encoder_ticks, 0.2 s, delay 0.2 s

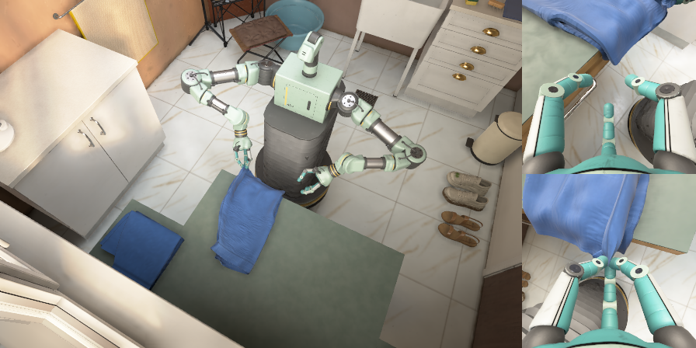R joints 103 48 -113 139 -149 65 13, 449 -111 827, 49 38 -79, -11 -87 -49, 0, tips 0 -9 148, 5 5 148, -5 5 149. L joints 64 76 -74 140 -129 46 -52, 420 192 833, 50 -60 -63, -46 -80 39, 55, tips 0 35 147, 31 -18 147, -31 -18 147. Torso joints 214. Base. Camera 1133 342 2183, -43 -23 -87, -47 88 0
3220,2593,766,3632,358,2786,2192,0,0,-9,148,5,5,148,-5,5,149,2773,2918,1207,3638,584,2566,1459,55,0,35,147,31,-18,147,-31,-18,147,214,0,0,2048

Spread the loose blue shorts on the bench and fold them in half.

3191,2694,762,3628,376,2642,2122,47,0,23,124,-29,-17,112,32,-18,110,2773,2917,1207,3638,584,2566,1459,55,0,35,147,31,-18,147,-30,-18,147,214,0,0,2048
